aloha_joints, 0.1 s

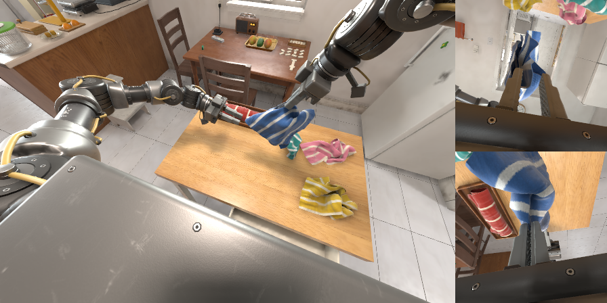R joints 115 16 -96 100 -65 20 91, 520 -12 1218, 9 34 -94, -100 2 -9, 3. L joints 68 52 -88 95 -17 41 58, 533 148 1083, 0 -98 -21, 100 0 0, 24. Torso joints 839. Base. Camera 115 26 1521, 50 20 -84, 37 -93 0
[1.191, 0.906, -1.540, 1.661, -0.292, 0.716, 1.011, 0.22, 2.004, 0.278, -1.675, 1.740, -1.140, 0.342, 1.592, 0.03, 0.839, 0.000, 0.000, 0.000]

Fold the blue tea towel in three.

[1.192, 0.906, -1.540, 1.661, -0.292, 0.716, 1.011, 0.22, 2.005, 0.278, -1.675, 1.741, -1.139, 0.341, 1.592, 0.02, 0.839, 0.000, 0.000, 0.000]
